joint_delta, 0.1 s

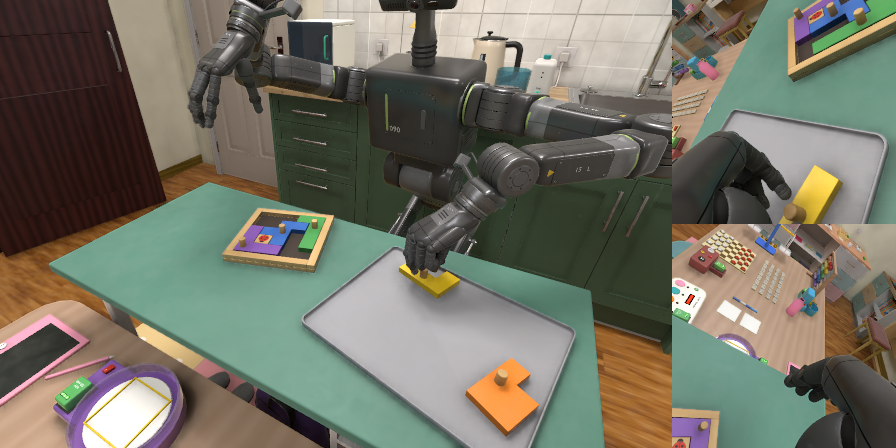R joints 115 24 -66 80 -113 100 -130, 603 -104 283, 0 0 -100, 100 0 0, 96, tips 15 -12 123, 21 106 124, 4 106 125, -13 107 122, -28 104 102. L joints 107 72 -98 113 91 -51 0, 497 269 39, 0 0 -100, -76 65 0, 11, tips 15 -29 124, 15 -66 125, 6 -43 74, -10 -40 66, -21 -39 59. Torso joints 168. Camera 1000 467 460, -65 -54 -53, -63 77 0

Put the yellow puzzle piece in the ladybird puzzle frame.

L492501497501492509501494t500496500i500505500m500500500r500500500l500500500
